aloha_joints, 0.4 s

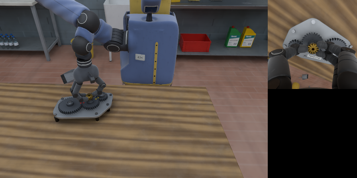R joints 150 39 -132 118 -72 37 -145, 634 -267 944, 2 -2 -100, 54 -84 2, 23, tips 0 -24 158, 15 21 160, -15 21 160. Torso joints 383. Base. Camera 1334 2 1546, -79 -7 -61, -8 100 0
[2.617, 0.687, -2.297, 2.065, -1.258, 0.648, -2.526, 0.15, 0.000, -0.024, 0.158, 0.015, 0.021, 0.160, -0.015, 0.021, 0.160, 0.383, 0.000, 0.000, 0.000]

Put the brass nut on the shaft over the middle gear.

[2.611, 0.690, -2.297, 2.072, -1.254, 0.640, -2.519, 0.05, 0.000, -0.015, 0.154, 0.015, 0.013, 0.156, -0.015, 0.013, 0.156, 0.383, 0.000, 0.000, 0.000]
